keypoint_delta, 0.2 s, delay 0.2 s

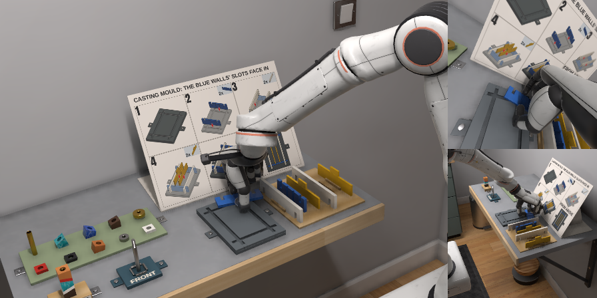R -26 791 1217, 0 100 2, -24 -2 97, 17, tips 24 40 154, 24 94 156, 9 62 92, -14 58 82, -31 58 74. Camera 803, -4 47 88, 100 8 0

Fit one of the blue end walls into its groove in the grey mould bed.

R500496499497499515504500487t501503499i501497499m500501498r499503498l500501499
